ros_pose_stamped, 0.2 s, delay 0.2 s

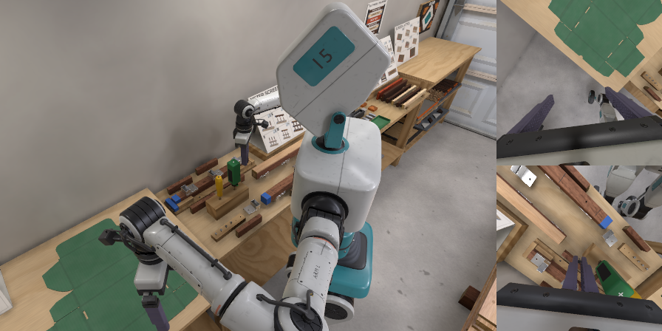R 413 -260 172, -1 1 -100, -9 100 1, 8. L 345 455 358, 0 0 -100, 33 -94 0, 128. Base. Camera 63 718 1020, 25 -72 -64, -95 -32 -1
right_pose: {position: {x: 0.4131, y: -0.2602, z: 0.1718}, orientation: {x: 0.043, y: -0.999, z: -0.004, w: 0.003}}
right_gripper: {position: 0.0080}
left_pose: {position: {x: 0.3454, y: 0.4552, z: 0.3578}, orientation: {x: -0.986, y: -0.169, z: -0.002, w: 0.001}}
left_gripper: {position: 0.1280}
base: {forward: 0.0000, left: 0.0000, turn_left: 0.000}

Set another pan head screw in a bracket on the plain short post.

right_pose: {position: {x: 0.5173, y: -0.2826, z: 0.1609}, orientation: {x: -0.181, y: -0.983, z: 0.000, w: 0.003}}
right_gripper: {position: 0.0000}
left_pose: {position: {x: 0.3456, y: 0.4552, z: 0.3577}, orientation: {x: -0.986, y: -0.169, z: -0.001, w: 0.001}}
